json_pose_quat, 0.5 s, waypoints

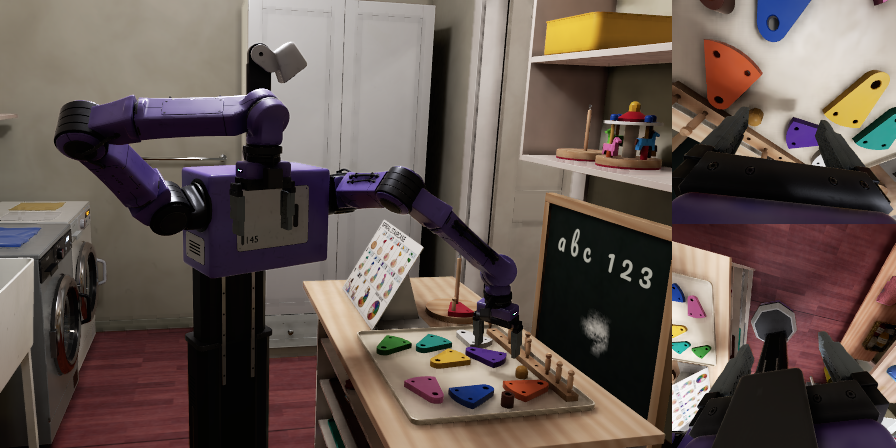R 386 -175 1259, 0 0 -100, 0 -100 0, 94. L 448 480 889, -4 15 -99, -98 -18 1, 94. Base. Camera 1382 -738 1505, -79 58 -21, 59 81 3
{"right": {"position": [0.386, -0.175, 1.259], "rotation": [0.000, -1.000, -0.001, 0.000], "gripper": 0.094}, "left": {"position": [0.448, 0.480, 0.889], "rotation": [0.046, -0.766, 0.639, 0.063], "gripper": 0.094}, "base": [0.000, 0.000, 0.000]}

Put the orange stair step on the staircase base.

{"left": {"position": [0.540, 0.456, 0.861], "rotation": [0.066, -0.724, 0.683, 0.069]}}
